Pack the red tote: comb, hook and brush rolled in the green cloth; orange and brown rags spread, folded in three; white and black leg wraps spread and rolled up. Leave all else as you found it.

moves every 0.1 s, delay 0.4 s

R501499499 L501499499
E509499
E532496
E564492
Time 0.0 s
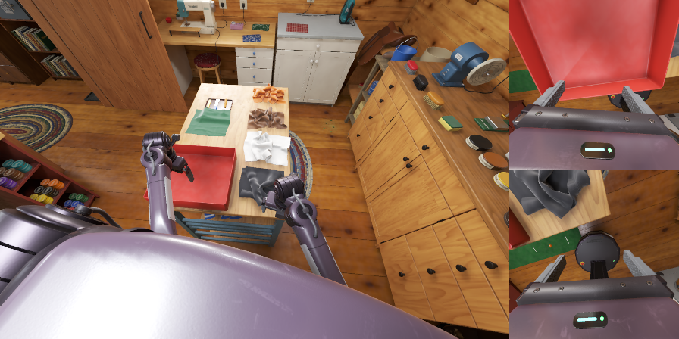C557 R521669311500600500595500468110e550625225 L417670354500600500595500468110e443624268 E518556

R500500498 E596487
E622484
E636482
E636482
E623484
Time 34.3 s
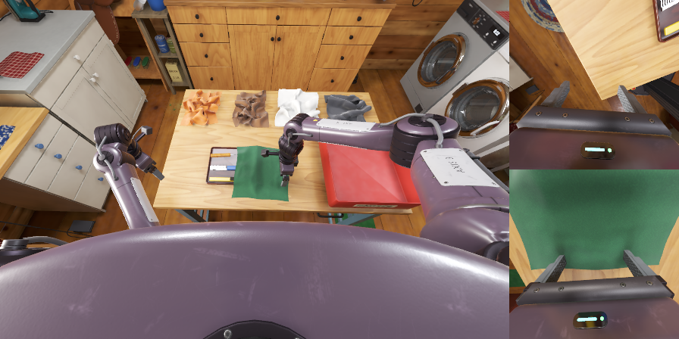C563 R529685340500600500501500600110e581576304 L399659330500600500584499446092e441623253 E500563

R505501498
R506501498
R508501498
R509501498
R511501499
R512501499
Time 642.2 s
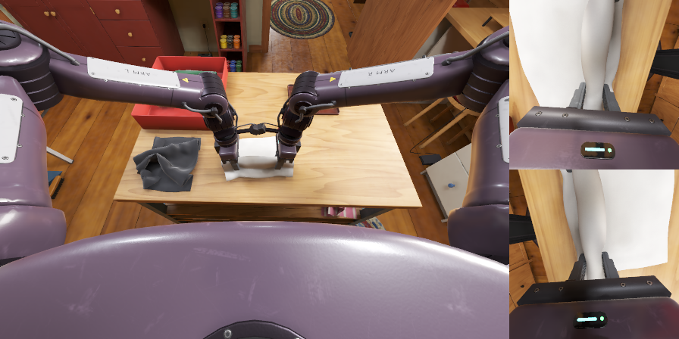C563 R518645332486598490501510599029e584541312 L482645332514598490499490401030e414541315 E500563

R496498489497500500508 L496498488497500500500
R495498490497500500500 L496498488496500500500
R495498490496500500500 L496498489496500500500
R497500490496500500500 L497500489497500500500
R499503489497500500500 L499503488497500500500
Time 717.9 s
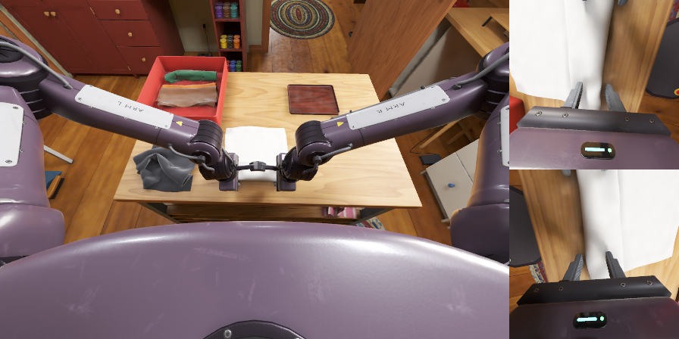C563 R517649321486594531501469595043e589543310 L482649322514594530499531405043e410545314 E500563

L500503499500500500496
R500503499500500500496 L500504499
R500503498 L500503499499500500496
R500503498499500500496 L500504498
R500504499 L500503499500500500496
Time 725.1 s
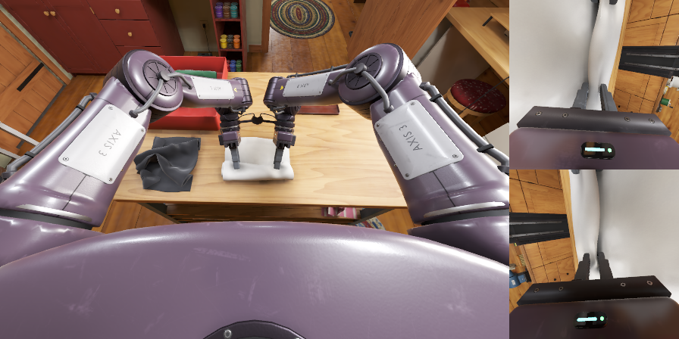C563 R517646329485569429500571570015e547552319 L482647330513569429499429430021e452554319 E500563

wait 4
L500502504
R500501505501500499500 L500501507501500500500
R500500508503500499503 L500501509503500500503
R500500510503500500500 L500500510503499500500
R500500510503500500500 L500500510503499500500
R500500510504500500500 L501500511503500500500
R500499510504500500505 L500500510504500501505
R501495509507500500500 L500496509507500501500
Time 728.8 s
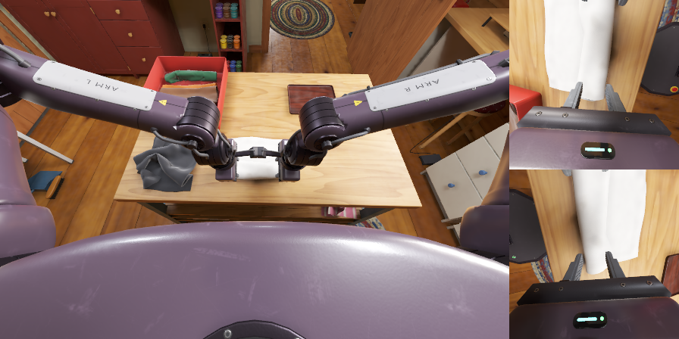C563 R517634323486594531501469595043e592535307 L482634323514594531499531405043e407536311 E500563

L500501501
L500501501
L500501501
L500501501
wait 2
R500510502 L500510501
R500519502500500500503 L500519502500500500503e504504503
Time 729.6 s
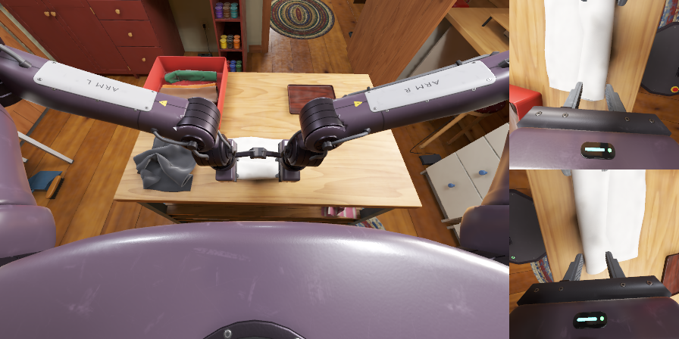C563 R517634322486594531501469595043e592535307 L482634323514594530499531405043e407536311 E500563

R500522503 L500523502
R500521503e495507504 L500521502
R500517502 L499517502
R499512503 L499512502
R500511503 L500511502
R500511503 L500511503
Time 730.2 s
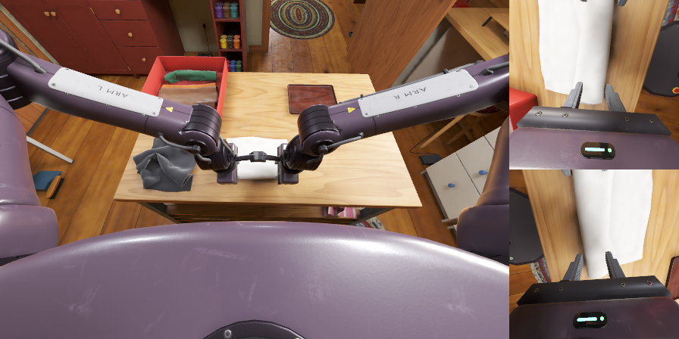C563 R517641323486594531501469595043e590539309 L482641323514594531499531405046e409540313 E500563

R500510503 L500510504
R500510503 L500510503
R500507502 L500507502
R500504501500500500496 L500503501500500500496
R500503500
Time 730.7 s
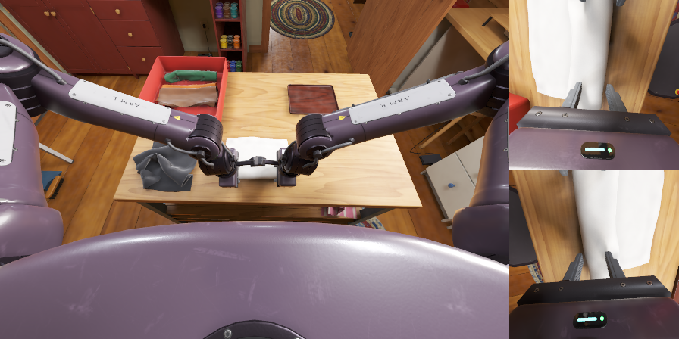C563 R517647324486594531501469595046e589542310 L482647324514594530499531405046e409544313 E500563

R500503499 L500503500
R500504499499500500496 L500504499
R500504498 L500503498
R500504498499500500496 L499503498499500500496
R500504497 L499503499
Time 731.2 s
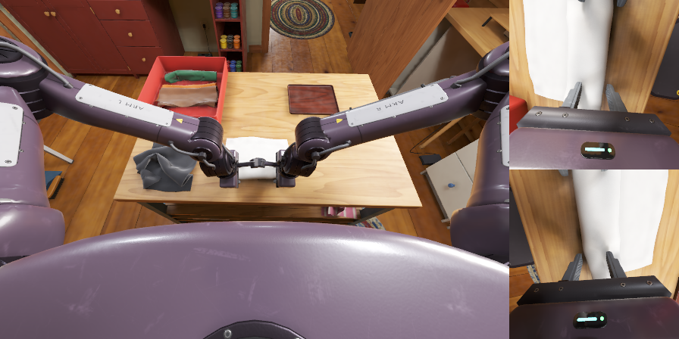C563 R517649324486594531501468595042e589543310 L482649324514594531499531405046e410545314 E500563

R500504497499500500496 L500504499499500500496
R500505497 L500504498
R500506497499500500496 L500504498500500500496
L499504498
R500505497499500500496 L499505498499500500496
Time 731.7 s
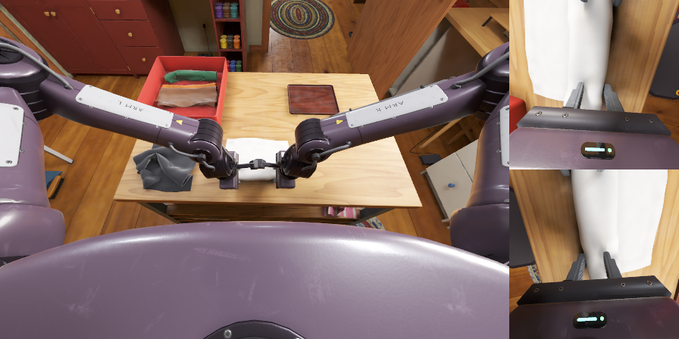C563 R517649323486594532501468595032e589544310 L482649323514594531499531405035e410545314 E500563

R500506497
R500506498498500500496 L499505499499500500496
hold
R501506499498500499496 L499504500499500501496
hold
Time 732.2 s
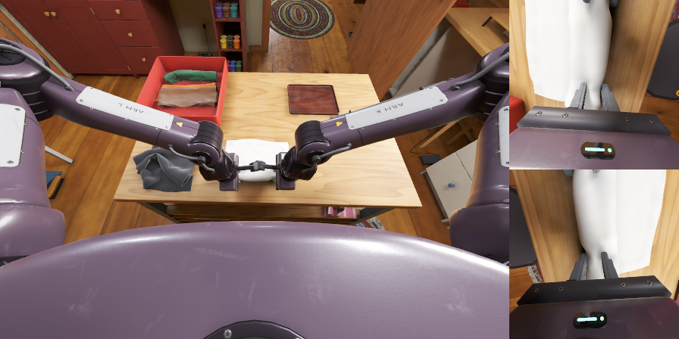C563 R517649322486594532502468595027e589544310 L482649322514594531499532405028e409546314 E500563

R500506499499499500496 L499505501499500500496
hold
R500506499498500500500 L499505501499500500496
hold
R500506499498500500496 L499505501499500500496
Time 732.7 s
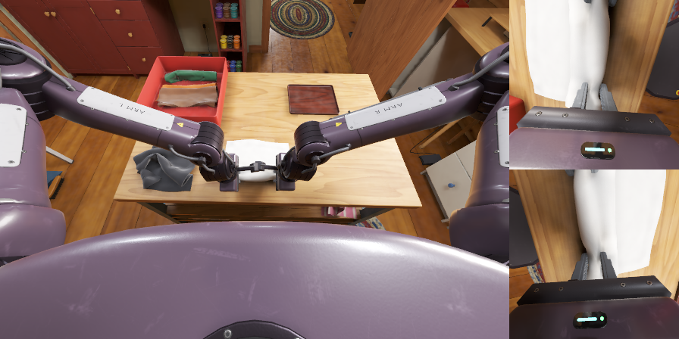C563 R517649322486594532502468595022e589544310 L483649322514594531499532405021e410546314 E500563

R500506498 L499505500
R501505492497500500506 L499504495498500501496
R501504486496500499500 L499503489496500501500
R501503483495500499506e497496501 L499502486496500500496e502497501
R500502482495500500500e497496501 L499501484496500500500e502496501
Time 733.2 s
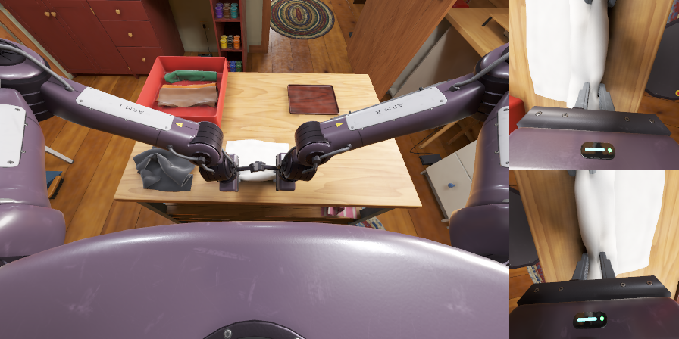C563 R517649322486594532502468595021e589544311 L483649321514594531499532405017e409546314 E500563

R500502483495500500506 L499501484496500500500e502498501
R501501484495499500500 L500500486495500500500
R501498487492499500506 L500498489491500500496
R501496491488500499500 L500496492488500500500
R500495497486500499506 L499495498487500501497
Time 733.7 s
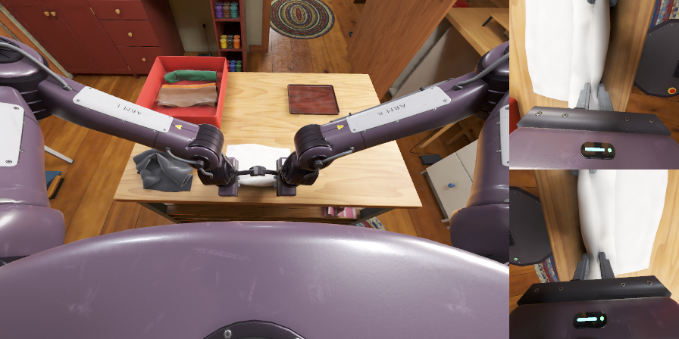C563 R517648314486595527502473596018e589543310 L482648314514595527499527404014e410545314 E500563

R500495502487500500500 L500494502487500501497
R500494505487500500506 L500494504487500500497
R500494505487500500500 L500494505488500500497
R500493504488500500500 L500494505488500500497
R500493505488500500500 L500494505487500500500
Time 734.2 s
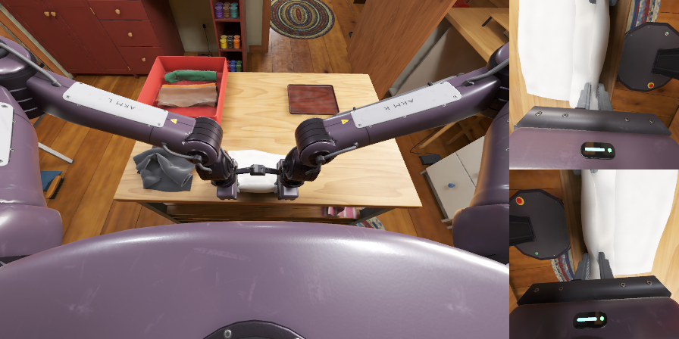C563 R517646309486599509501491600016e591541309 L482645310513599509499509400012e408543313 E500563

R500496507487500500506 L500496507487500500500e503494501
R500498509486500500500 L500498509487500500500
R500499510486500500500 L500499510486500500500
R500499510486500500500e491497504 L499499510486500500500
R500498510486500500500 L500498511486500501497
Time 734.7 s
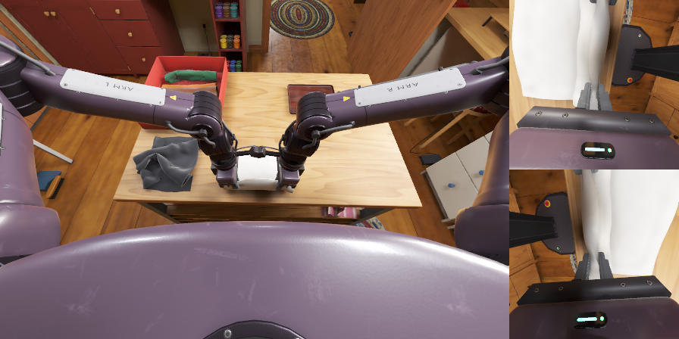C563 R517641312486598486501514599015e590540309 L482641312513598485499485401012e408541313 E500563

R500498510486500500500 L500499511486500501500
R501502512485500500500 L500502512486500500500
R501505515484500500500 L499505514485500500500
R500506517483499500500 L499506516484500501500
R500507517484499499500 L500507517484500501500
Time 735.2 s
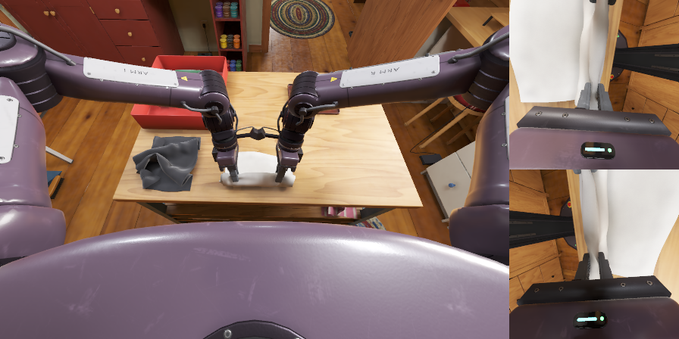C563 R517639316485591461501540592015e582540313 L483638317513591460499460408012e416542316 E500563

R500509514488500499506 L500510515488499500500
R500511512492501500500 L500512513492499500500
R500513511493501500500 L499513512493500500500
R500513512493500500500 L500513512493500500500
R500509509 L500510509
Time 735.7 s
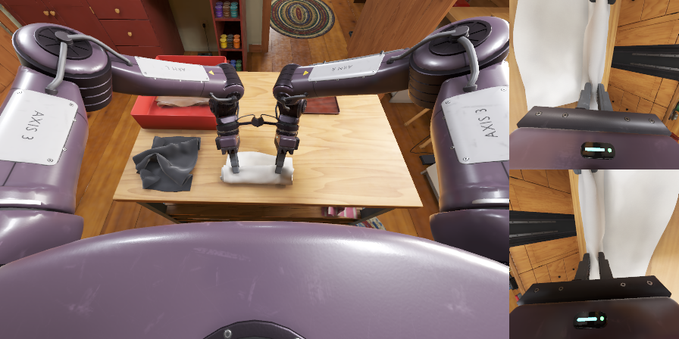C563 R517641323486576436501564577015e562546318 L483640324513576436499436423012e436548320 E500563

R500505505
L499503503
hold
hold
hold
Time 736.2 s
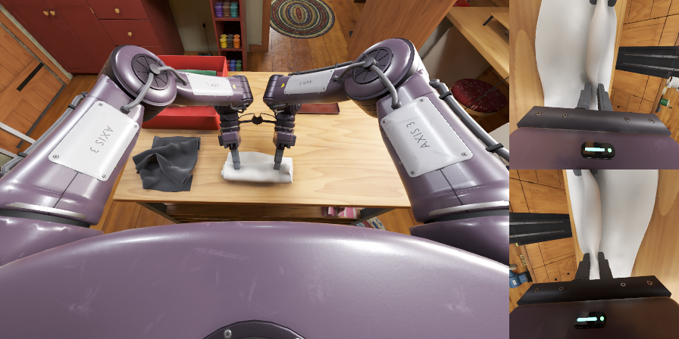C563 R517645327485569429501572570015e549551319 L482645328513569429499428430012e450553319 E500563

R500503506 L500504505
R500503508 L500504507
R500503509 L500504507
R500504509 L500504507
L500503506
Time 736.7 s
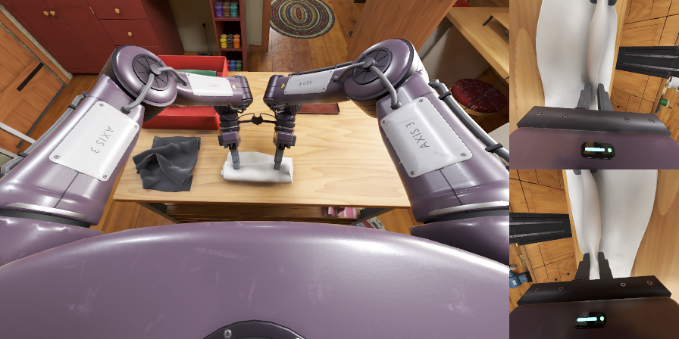C563 R517645328485569429501571570015e548551319 L482645328513569429500428430012e451553319 E500563

R500503505
R501502504
R501502503500500500510 L500502503500500500509
R500502503500500500509
R500502503
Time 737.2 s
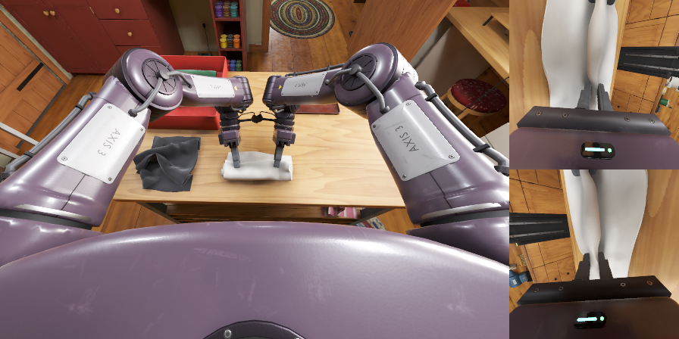C563 R517645330485569429501572570015e545552319 L483645329513569429500428430012e453553319 E500563

hold
hold
hold
hold
hold
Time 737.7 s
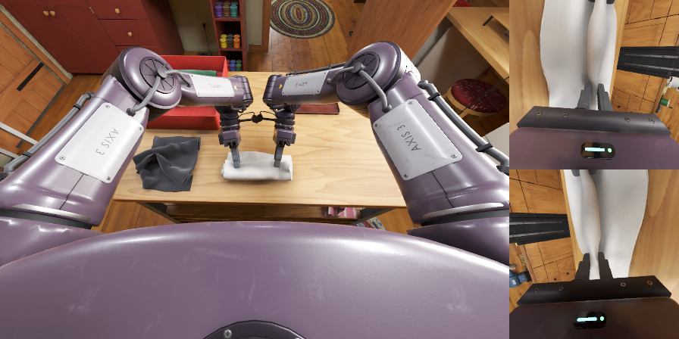C563 R517645330485569430501571570015e546551319 L483645329513569429499429430021e452553319 E500563

hold
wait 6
R500502505501501500500 L500501506501500500500
R500501508503501500503 L500500509503500500503
R500500510503500500500 L500500511503500500500
R500499511503500500500 L500500511503500500500
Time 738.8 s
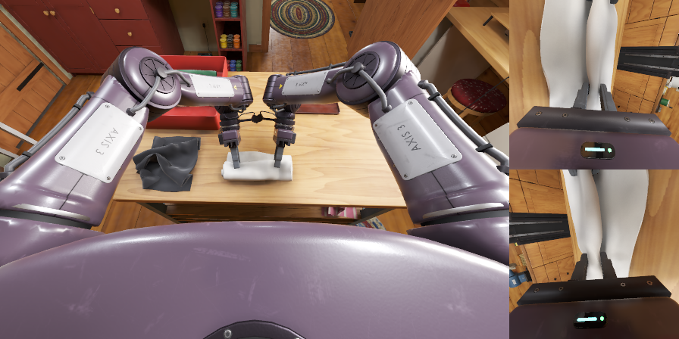C563 R517645330485569429501571570024e546551319 L483645329513569429499429430021e452553319 E500563

R500500511504500500500 L500500510504500500500
R500499510504500500500 L500499510504500500503
R500495509507500499500 L500495510507500501500
R501491509510500499500 L500491510510500501500
R500488510512500500500 L500488511512500500500
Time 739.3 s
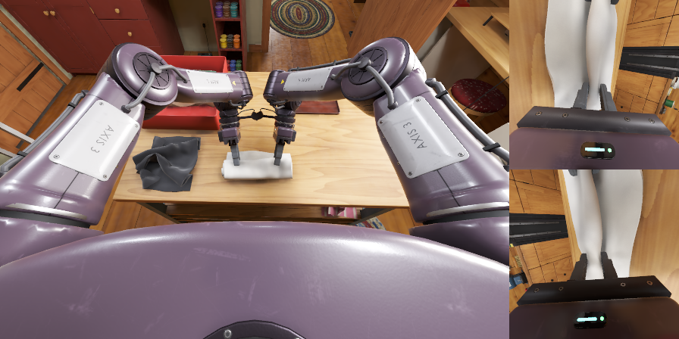C563 R517644333485573434501567574027e549550319 L482644332513573433499433426024e450551319 E500563

R500488509513500500504 L500488510512500500505e461478497
R500490503513500500500 L500491504513500500500
R500493497513500500507 L501494497513500500503
R500495494514500500500 L500494494514500499500
R500495493514500500503 L500494494514500500503
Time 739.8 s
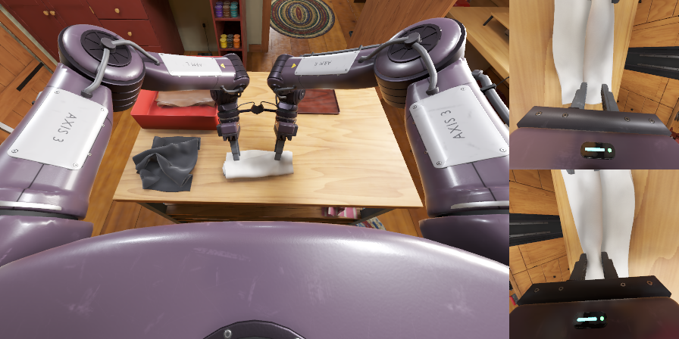C563 R517639337485584448501553585027e563542318 L482639336513584447499447415031e436544319 E500563

R499494493514500500500 L500494494514500500500
R499494493514500500503 L500495494514500500503
R500494494514500500500e525486486 L500494494514500500500
R500495493513500500500 L500494493513500500500
R500498492513500500500 L500498493513500500500
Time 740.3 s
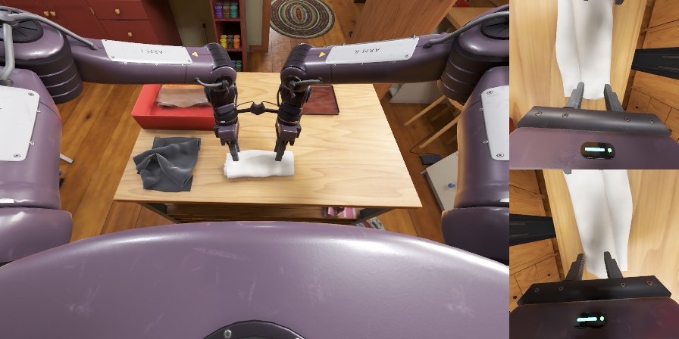C563 R517635334486595472501529596037e581537313 L483634334513595471499471404037e418539316 E500563

R500502492513500500500 L500503492513501500500e487492492
R500505492512500500500 L500505491512501500500
R500505491512500500500 L500504491512500500500
R500504491513500500500 L500504491513500500500
R500504491513500500503 L500504491513500500500
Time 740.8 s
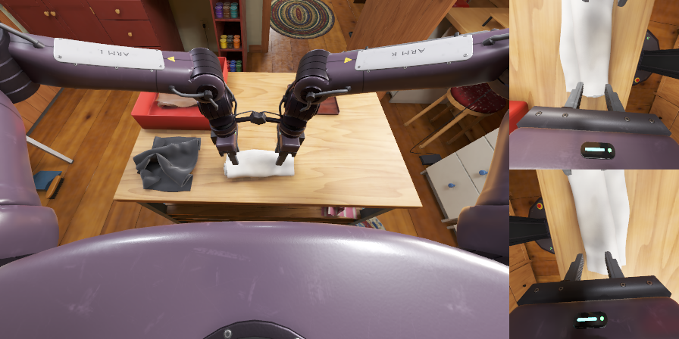C563 R517631330486599498501502600040e590533308 L482631330513599498499498400040e409535311 E500563

R499504491512500500500 L500504491512500500500
R500504491511500500500 L500504492511500500500
R500503495507500500500 L500503496507500500500
hold
hold
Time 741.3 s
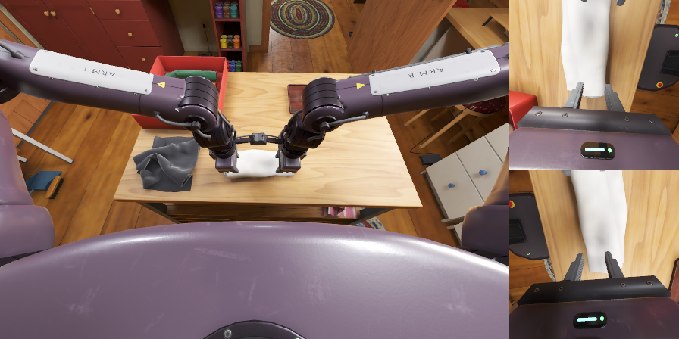C563 R517633324486596523502477597040e592534307 L482632324514597522499522403040e406535311 E500563

L500502501500500500500
hold
hold
hold
R502503512494500500522e500495498
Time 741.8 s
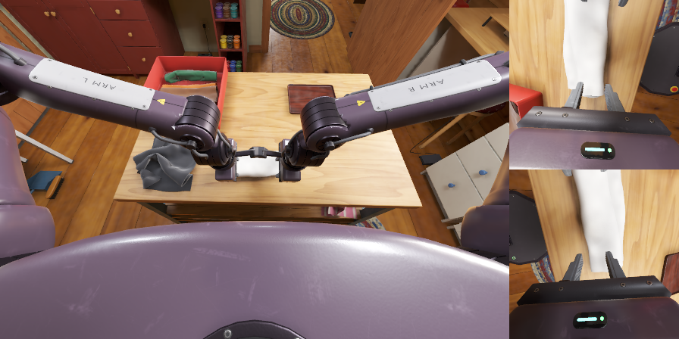C563 R517633322486594531502469595043e592534307 L482633322514594531499531405040e407535311 E500563

R504505523488500500540
R505506527485500500540
R504507525485499500540
R502510521489500500532
R500513516493500500500
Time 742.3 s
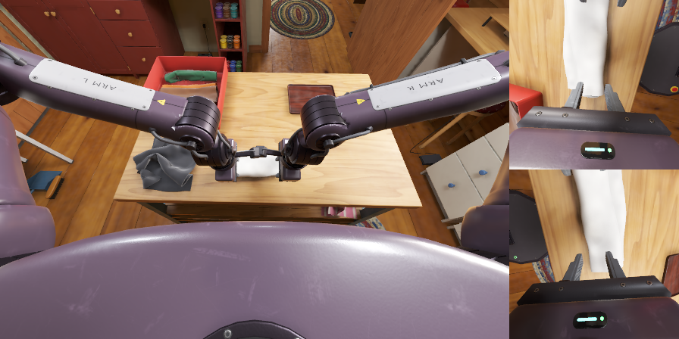C563 R518634325486596525502475597043e593534307 L482633322514594531499531405040e407536311 E500563

R500514513494500500500
R500514513495500500500
R500515508497500500500
R500515504
R500514502
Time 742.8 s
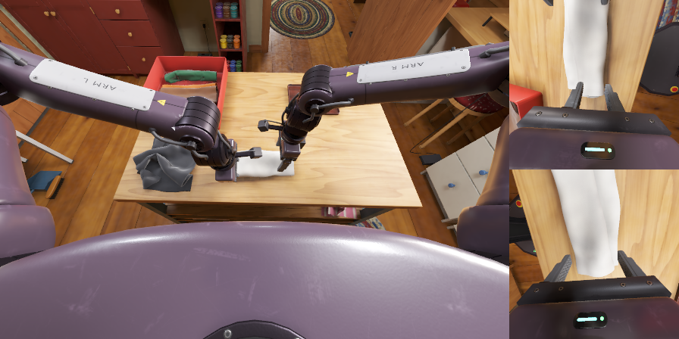C563 R519638336486599504501496600088e588537309 L482633322514594531499531405040e407535311 E500563

R500514501e500501500
R500515501
R500514501
R500509501
R500504501
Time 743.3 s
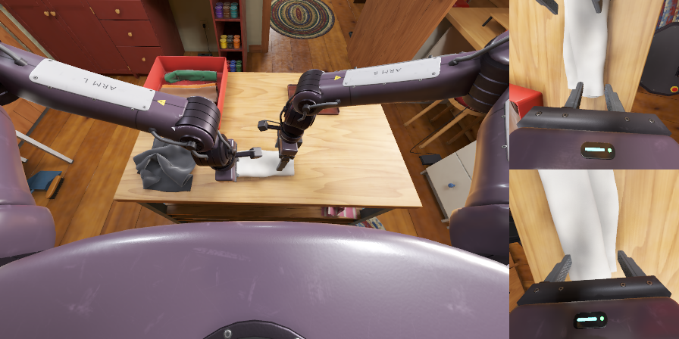C563 R519645338486599500501500600088e586541312 L482633322514594531499531405040e407535311 E500563

hold
R500503501500500500497
hold
hold
hold
hold
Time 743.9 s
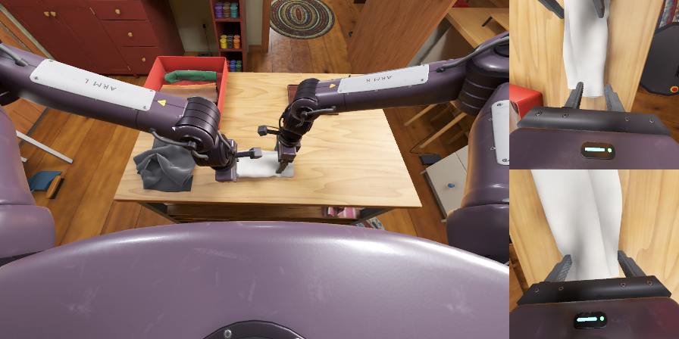C563 R519649338486599500501500600088e585543312 L482633322514594531499531405040e407536311 E500563

R500503501500500500497
hold
R500502502500500500497
hold
hold
R500503502501500500497
